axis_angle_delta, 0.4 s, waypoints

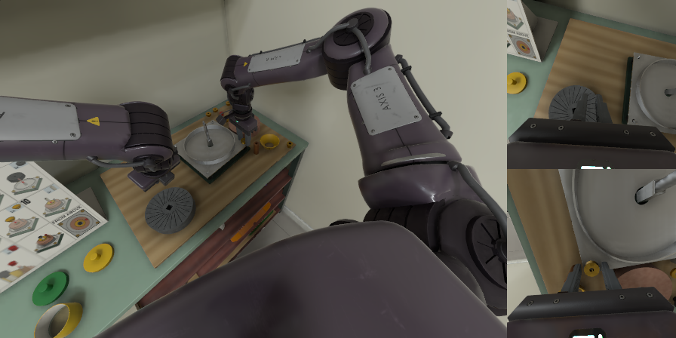R 596 -213 936, 0 0 -100, 95 31 0, 38. L 488 106 1016, 44 25 -86, 50 -87 0, 15. Base. Head -25 54. Camera 123 -32 1441, 52 -25 -82, -43 -90 0

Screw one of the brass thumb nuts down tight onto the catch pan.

right position: 0.1 0.0 0.1; rotation: 0.01 0.00 1.00 10.9; gripper: 0.0
left position: 0.0 0.0 0.0
base: 0.0 0.0 0.0
